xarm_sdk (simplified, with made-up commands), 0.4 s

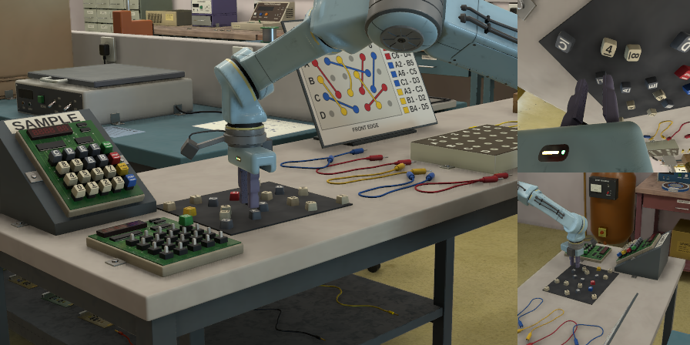R 414 -477 901, 1 0 -100, -33 -95 -1, 24. Camera 1334 548 1259, -66 -71 -23, -73 68 -2
arm.set_servo_cartesian([413.5, -477.3, 900.5, -179.7, -0.5, -19.0])
arm.set_gripper_position(281)

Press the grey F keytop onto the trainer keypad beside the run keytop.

arm.set_servo_cartesian([400.4, -479.3, 895.8, -179.7, -0.7, -20.7])
